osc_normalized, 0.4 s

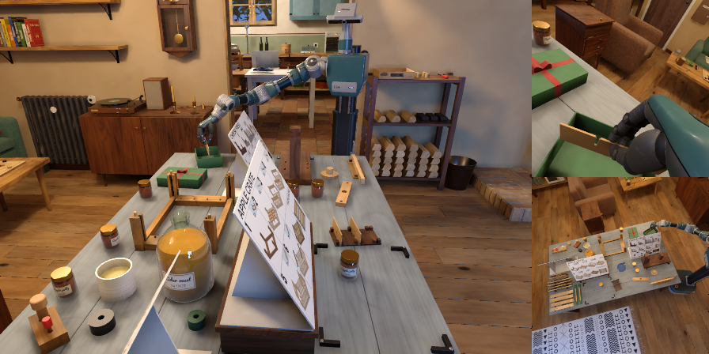R 631 -553 109, 26 11 -96, 56 -83 5, 0, tips 15 39 124, 23 52 125, 6 53 125, -10 43 56, -22 42 51. Base. Camera 2081 400 656, -84 -37 -40, -39 92 -1

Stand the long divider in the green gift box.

[-0.002, 0.004, -0.041, -0.004, -0.001, 0.007, 1.00, 0.000, 0.000, 0.000, 0.000, 0.000, 0.000, 0.000, 0.000, 0.000, 0.000, 0.000, 0.000, 0.000, 0.000, 0.000, 0.000, 0.000, 0.000]
